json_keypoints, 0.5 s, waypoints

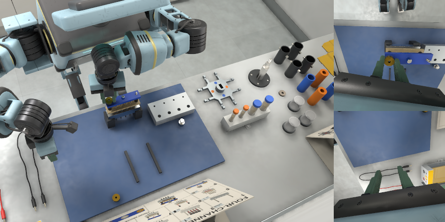R 486 -315 181, 0 0 -100, 100 -9 0, 42. L 385 -76 180, 0 0 -100, 29 96 0, 24. Base. Camera 943 -278 1066, -41 34 -85, 50 86 11
{"right": {"points": [485.1, -314.6, 300.7, 454.6, -311.7, 180.6, 516.5, -317.5, 180.8]}, "left": {"points": [385.0, -76.5, 299.7, 391.0, -55.2, 179.7, 378.2, -97.8, 179.8]}, "base": [0.0, 0.0, 0.000]}

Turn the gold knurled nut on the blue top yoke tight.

{"right": {"points": [485.0, -314.8, 300.9, 454.5, -311.9, 180.8, 516.4, -317.7, 181.1]}, "left": {"points": [385.8, -76.7, 297.7, 394.8, -74.0, 177.6, 375.4, -78.6, 177.7]}, "base": [-0.1, 0.2, 0.000]}
